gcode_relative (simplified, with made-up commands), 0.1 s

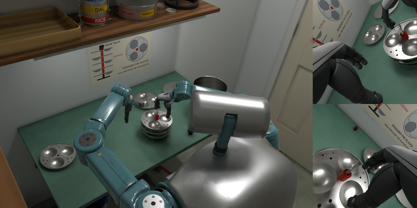R 611 -231 130, 3 2 -100, 100 -1 3, 69, tips 15 5 124, 21 89 125, 4 89 125. L 629 -33 191, 0 0 -100, -77 63 0, 70, tips 15 -4 124, 21 -89 126, 4 -89 125. Base. Camera -210 503 1042, 60 -51 -62, -61 -79 6

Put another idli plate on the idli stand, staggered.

T1 G91 G1 X0.0 Y0.0 Z0.0 A0.0 B0.0 C0.0 S69.8
